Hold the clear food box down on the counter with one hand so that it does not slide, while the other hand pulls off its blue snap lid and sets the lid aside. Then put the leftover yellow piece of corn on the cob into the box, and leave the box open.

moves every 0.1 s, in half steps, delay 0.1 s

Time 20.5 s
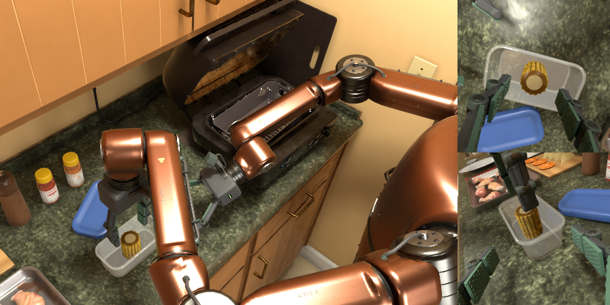C546 R485725406421542454450500586105e599671487 L461716391497600503435500424073e506662311

R543470506 L499456498
R524486500
R510496500500500500500 L500492500
hold
hold
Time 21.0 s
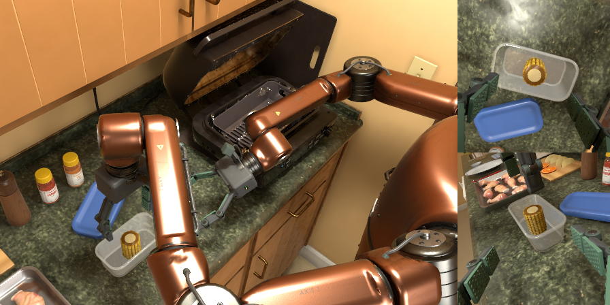C546 R492720407421541454450500586105e607677496 L461708391497600503435500424100e506659312

hold
hold
hold
R502498499
hold
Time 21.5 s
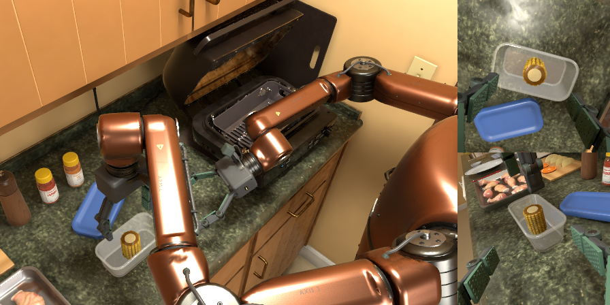C546 R492720407421541454450500586105e607677496 L461708391497600503435500424100e506659312

hold
R502500499
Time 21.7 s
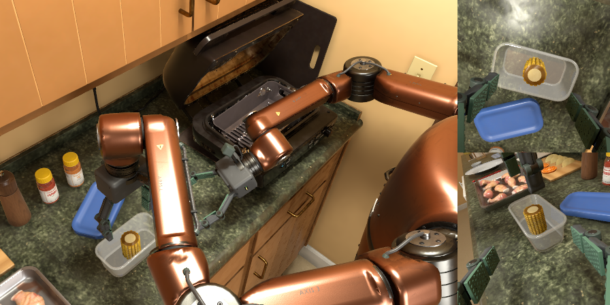C546 R492720407421541454450500586105e607677496 L461708391497600503435500424100e506659312

done
